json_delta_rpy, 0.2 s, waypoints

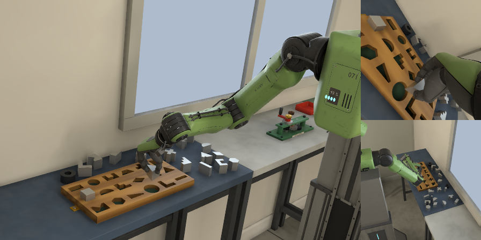R 337 -458 94, -30 -8 -95, 29 -96 -1, 22, tips 14 25 124, 25 58 126, 6 66 125, -10 43 55. Camera 1143 562 786, -62 -70 -37, -77 62 12

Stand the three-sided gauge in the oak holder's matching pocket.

{"arm": {"position": {"x": 0.2, "y": 0.4, "z": 0.7}, "grip": 0.08, "thumb": {"thumb_x": 2.8, "thumb_y": 18.5, "thumb_z": -4.9}, "index": {"index_x": -3.0, "index_y": -12.0, "index_z": -5.0}, "middle": {"middle_x": 0.0, "middle_y": -7.7, "middle_z": -2.6}, "ring": {"ring_x": 0.0, "ring_y": -0.8, "ring_z": 0.5}}}
